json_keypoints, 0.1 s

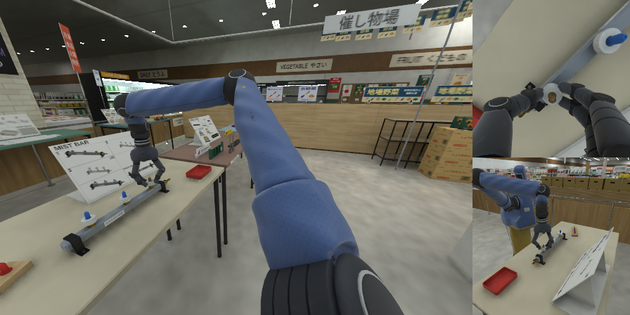R 827 -411 91, 0 0 -100, 56 83 1, 24, tips 0 -24 175, 15 21 177, -15 24 177. Camera 108 -84 466, 52 -78 -36, -83 -56 0
{"arm": {"points": [827.0, -411.4, 210.5, 815.2, -429.1, 90.4, 839.6, -392.6, 90.7], "thumb": [0.0, -24.1, 175.5], "index": [15.2, 21.2, 176.7], "middle": [-15.2, 23.5, 177.2]}}

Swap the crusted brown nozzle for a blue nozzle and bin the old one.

{"arm": {"points": [828.7, -411.4, 211.7, 826.2, -425.0, 91.6, 831.2, -396.2, 91.8], "thumb": [0.0, -7.1, 169.5], "index": [15.2, 10.2, 173.8], "middle": [-15.2, 9.8, 173.2]}}
